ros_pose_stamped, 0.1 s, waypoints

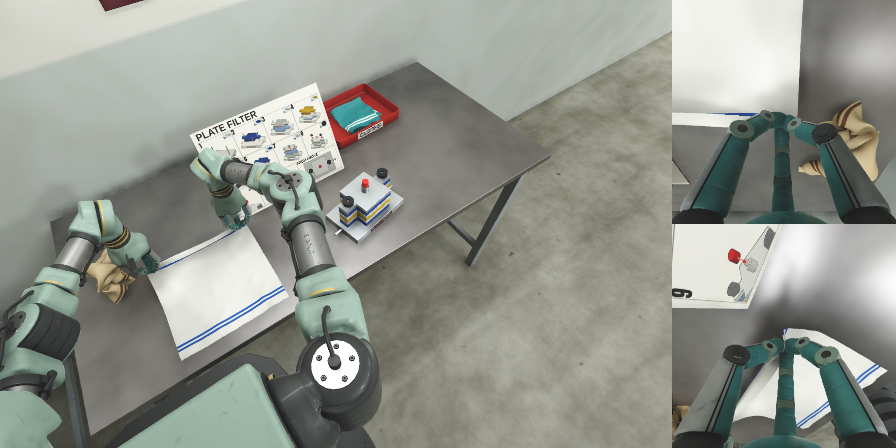R 640 -236 78, 0 0 -100, -100 2 0, 0, tips 0 -8 146, 6 4 146, -4 6 146. L 647 35 77, 0 0 -100, -48 88 0, 0, tips 0 5 147, 8 0 145, -7 -7 146. Base. Camera -36 -182 913, 50 -28 -82, -55 -83 -5
right_pose: {position: {x: 0.6405, y: -0.2355, z: 0.0776}, orientation: {x: 0.702, y: -0.712, z: -0.001, w: 0.001}}
right_gripper: {position: 0.0000}
right_thumb: {thumb_x: 0.0000, thumb_y: -0.0084, thumb_z: 0.1461}
right_index: {index_x: 0.0063, index_y: 0.0045, index_z: 0.1465}
right_middle: {middle_x: -0.0039, middle_y: 0.0056, middle_z: 0.1464}
left_pose: {position: {x: 0.6470, y: 0.0346, z: 0.0774}, orientation: {x: 0.250, y: -0.968, z: 0.000, w: 0.001}}
left_gripper: {position: 0.0000}
left_thumb: {thumb_x: 0.0000, thumb_y: 0.0045, thumb_z: 0.1471}
left_index: {index_x: 0.0078, index_y: -0.0002, index_z: 0.1454}
left_middle: {middle_x: -0.0065, middle_y: -0.0068, middle_z: 0.1461}
base: {forward: 0.0000, left: 0.0000, turn_left: 0.000}

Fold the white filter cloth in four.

right_pose: {position: {x: 0.6207, y: -0.2368, z: 0.0913}, orientation: {x: 0.697, y: -0.718, z: -0.004, w: -0.001}}
right_gripper: {position: 0.0446}
right_thumb: {thumb_x: 0.0000, thumb_y: 0.0223, thumb_z: 0.1234}
right_index: {index_x: -0.0297, index_y: -0.0170, index_z: 0.1090}
right_middle: {middle_x: 0.0305, middle_y: -0.0174, middle_z: 0.1092}
left_pose: {position: {x: 0.6271, y: 0.0359, z: 0.0911}, orientation: {x: 0.246, y: -0.969, z: 0.000, w: 0.002}}
left_gripper: {position: 0.0460}
left_thumb: {thumb_x: 0.0000, thumb_y: -0.0278, thumb_z: 0.1216}
left_index: {index_x: -0.0287, index_y: 0.0165, index_z: 0.1110}
left_middle: {middle_x: 0.0281, middle_y: 0.0163, middle_z: 0.1109}
